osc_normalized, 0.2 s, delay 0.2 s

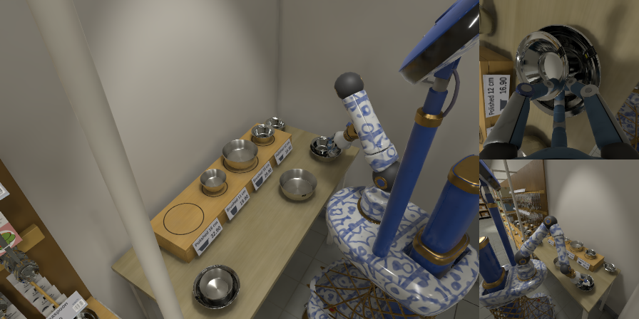R 472 -186 57, 56 3 -83, -83 -6 -56, 0, tips 0 -8 146, 5 4 146, -6 4 146. Camera -367 872 1107, 65 -41 -65, -57 -82 -5

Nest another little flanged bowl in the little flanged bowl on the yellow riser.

[0.011, 0.011, 0.182, 0.003, -0.006, 0.007, 0.64, 0.000, 0.000, 0.000, -0.001, -0.007, 0.000, 0.000, 0.000, 0.000]
